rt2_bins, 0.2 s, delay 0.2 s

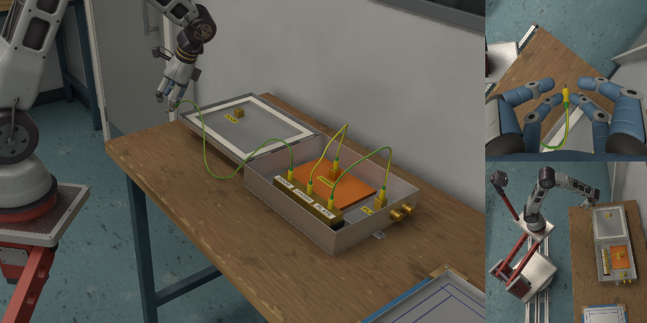R 651 -263 118, 6 38 -92, 99 -10 2, 30, tips 18 -23 130, 18 23 131, -18 11 147, -18 -12 147. Base. Camera -618 -659 758, 84 12 -54, 15 -99 2

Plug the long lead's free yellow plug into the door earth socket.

0 134 112 133 106 128 147 194 128 128 128 128 128 128 128 128 128 128 128 128 128 128 128
